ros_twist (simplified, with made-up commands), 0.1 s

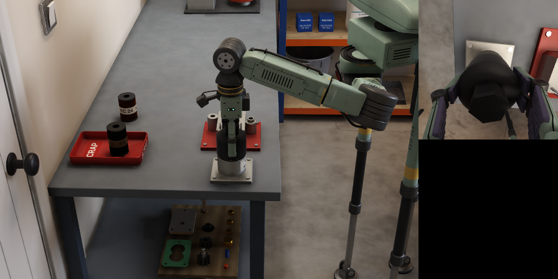R 679 139 96, 0 0 -100, -29 -96 0, 76. Base. Camera 1103 1391 916, -24 -82 -52, -95 30 -4

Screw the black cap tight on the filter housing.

twist: {linear: {x: 0.000, y: 0.000, z: 0.000}, angular: {x: 0.00, y: 0.00, z: -0.02}}
gripper: {position: 0.087}
cmd_vel: {linear: {x: 0.000, y: 0.000}, angular: {z: 0.00}}
